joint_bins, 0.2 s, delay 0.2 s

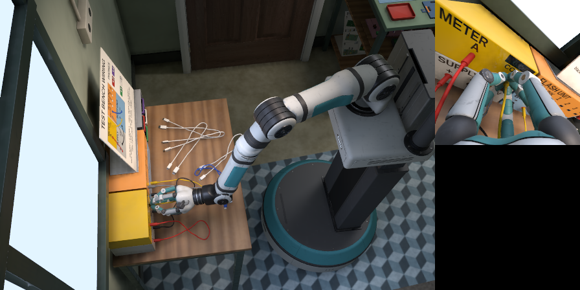R joints -20 82 79 23 -61 101, 799 173 906, 98 -2 -20, -8 -95 -31, 5, tips 0 -12 146, 9 -3 146, 5 7 147, -6 8 146, -12 -4 146. Torso joints 849. Base. Camera 628 781 2360, -5 -49 -87, -99 11 0

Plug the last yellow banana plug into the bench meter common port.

128 128 128 128 128 128 49 128 127 129 131 127 129 130 130 128 126 130 129 125 128 129 128 128 128 128
